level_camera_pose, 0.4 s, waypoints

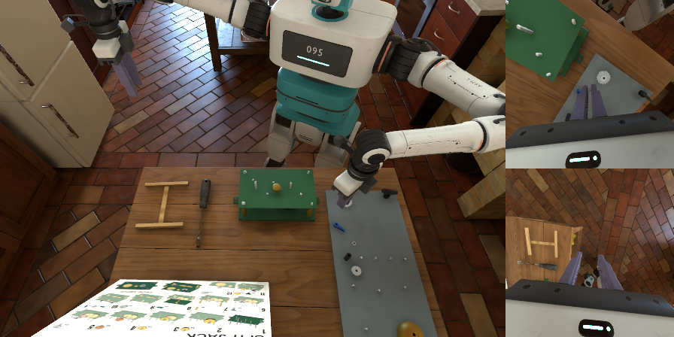R -372 532 664, 0 100 0, 2 0 100, 40. L 244 730 369, 0 100 0, 78 0 63, 9. Base. Camera 812, -3 83 56, 100 3 0
R407633416500600500502500600040 L561682342500600500578500563009 B500500500

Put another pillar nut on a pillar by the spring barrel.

L546672358500600500578500563000
